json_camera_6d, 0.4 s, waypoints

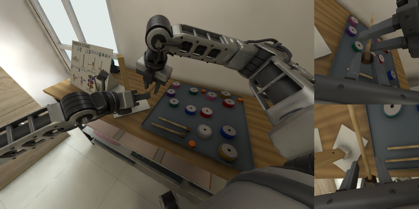R -23 -66 431, -13 49 86, 88 46 -13, 34. L -48 -32 404, 66 -19 73, 73 -5 -68, 22. Base. Head -23 42. Camera 415, 0 -74 -67
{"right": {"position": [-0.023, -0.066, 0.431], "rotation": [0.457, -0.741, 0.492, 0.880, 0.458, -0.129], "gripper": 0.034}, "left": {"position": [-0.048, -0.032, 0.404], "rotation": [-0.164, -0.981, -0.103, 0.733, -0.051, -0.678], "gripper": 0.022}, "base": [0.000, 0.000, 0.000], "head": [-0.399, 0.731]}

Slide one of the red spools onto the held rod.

{"right": {"position": [-0.008, -0.078, 0.407], "rotation": [0.450, -0.741, 0.498, 0.882, 0.455, -0.121], "gripper": 0.034}, "left": {"position": [-0.048, -0.032, 0.404], "rotation": [-0.164, -0.981, -0.103, 0.733, -0.052, -0.678], "gripper": 0.000}, "base": [0.000, 0.000, 0.000], "head": [-0.400, 0.731]}
